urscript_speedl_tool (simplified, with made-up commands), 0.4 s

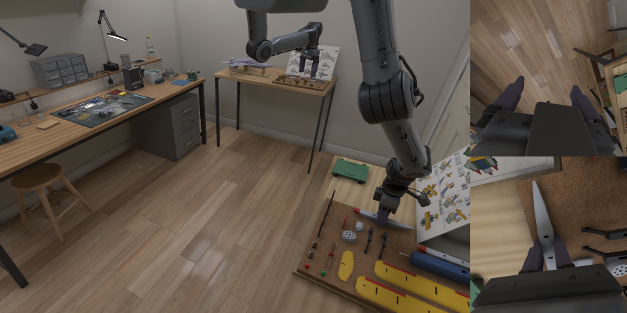R 511 671 646, 1 100 0, -50 0 -87, 25. L 391 390 1433, 0 100 0, 38 0 -92, 94. Base. Camera 1534, 1 55 84, 100 -1 0

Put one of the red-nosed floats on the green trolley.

right: speedl(in_tool([-0.028, -0.063, -0.054, 0.00, 0.00, 0.00]), a=5)
right: rq_move(255)
left: speedl(in_tool([0.000, 0.000, 0.000, 0.00, 0.00, 0.00]), a=5)
left: rq_move(0)
set_base([0.000, 0.000, 0.000])
